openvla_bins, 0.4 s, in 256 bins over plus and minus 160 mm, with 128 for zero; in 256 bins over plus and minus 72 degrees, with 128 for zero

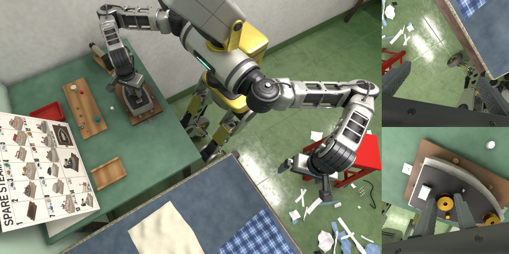R -237 -144 915, 1 43 90, -93 -33 17, 29. L 358 160 711, 1 43 90, -95 -27 14, 110. Base. Camera 863, -1 -43 -90

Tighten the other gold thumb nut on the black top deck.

128 128 128 127 94 56 68 128 128 128 128 128 128 255 128 128 128
